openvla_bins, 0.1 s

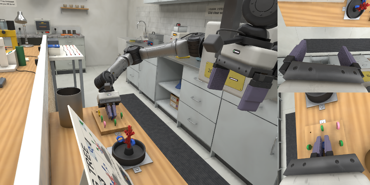R -117 99 846, 26 89 -36, -92 11 -39, 8. L 197 2 414, -21 91 36, -24 -40 88, 94. Camera 1306, 4 -93 -37

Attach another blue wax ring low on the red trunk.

128 126 127 128 128 128 15 128 128 128 128 128 128 255
